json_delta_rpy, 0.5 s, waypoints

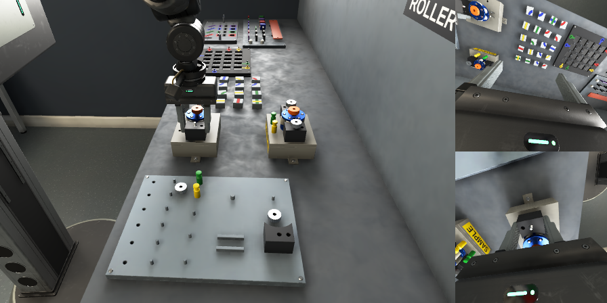R 510 -51 63, 0 0 -100, -100 9 0, 47. L 590 229 332, 0 0 -100, 0 100 0, 110. Base. Camera 573 -646 449, 2 79 -62, 100 -3 -2

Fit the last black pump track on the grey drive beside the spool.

{"right": {"position": {"x": 0.0, "y": 0.0, "z": 13.6}, "rotation": {"roll": 0.1, "pitch": 0.0, "yaw": 0.0}, "grip": 0.57}, "left": {"position": {"x": 0.5, "y": -0.6, "z": -0.3}}, "base": {"forward": 0.1, "left": 0.0, "turn_left": 0.0}}
